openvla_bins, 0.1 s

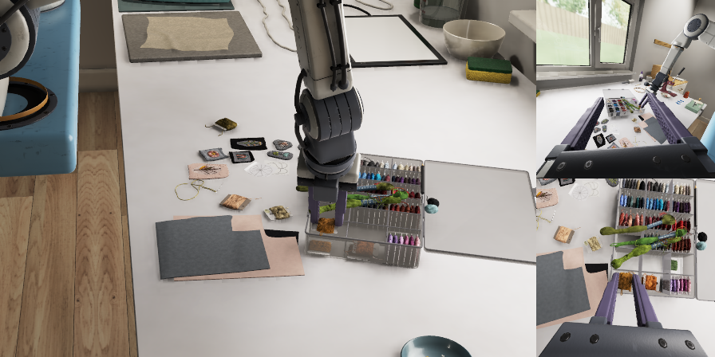R 86 55 1215, 4 57 82, 99 11 -13, 24. L -201 -354 1369, 87 33 -37, -45 21 -87, 80. Camera 708, 4 -87 -50

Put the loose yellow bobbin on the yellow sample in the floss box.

128 130 129 128 128 128 63 128 128 128 128 128 128 255
